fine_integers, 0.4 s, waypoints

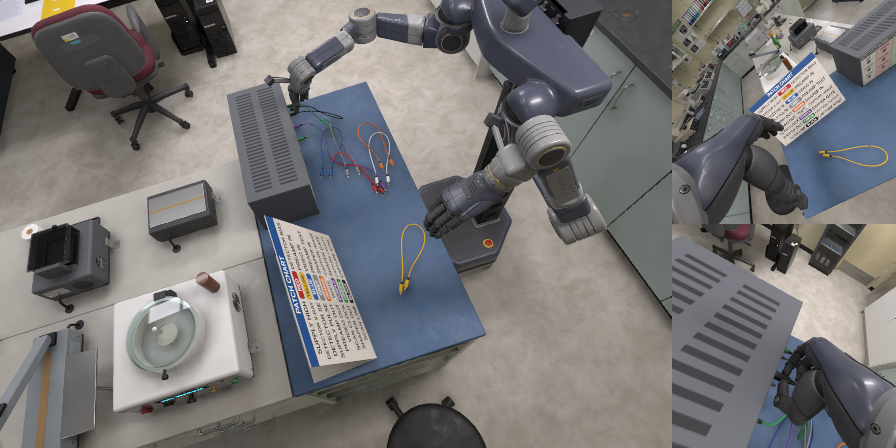R 636 -284 985, 21 19 -96, -4 -98 -20, 1, tips 17 35 106, 19 56 108, 7 45 62, -10 43 55, -22 42 50. L 376 432 1261, 0 0 -100, -100 0 0, 96, tips 15 12 123, 21 -106 124, 4 -106 125, -13 -107 122, -28 -104 102. Base. Camera 642 760 1994, -2 -47 -88, -96 27 -12
63561,-28443,98541,-29261,915,-3065,95,1741,3484,10597,1856,5624,10762,656,4535,6206,-999,4326,5542,-2187,4242,5037,37632,43217,126075,22198,-22205,-10,9600,1503,1203,12307,2109,-10569,12422,400,-10623,12529,-1252,-10690,12154,-2811,-10439,10221,0,0,0

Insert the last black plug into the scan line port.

64569,-28065,98560,-29258,907,-3099,0,2012,4802,9874,2157,4431,9961,658,4465,6227,-1011,4353,5522,-2144,4232,4983,37628,43215,126051,22200,-22204,-9,9600,1503,1203,12307,2109,-10569,12422,400,-10623,12529,-1251,-10690,12154,-2811,-10439,10221,-8,3,0
